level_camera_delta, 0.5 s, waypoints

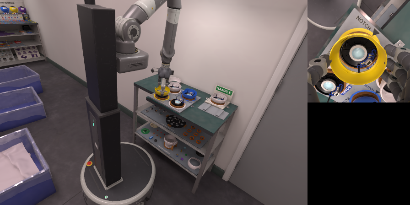R 121 593 1167, 0 100 0, 8 0 100, 111, tips 0 -69 176, 30 59 178, 0 65 177, -30 60 178. Base. Camera 674, 5 53 85, 100 -9 0

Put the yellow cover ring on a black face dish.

R500518500501499500488t500506501i500500500m500493500r500500500 B500500500
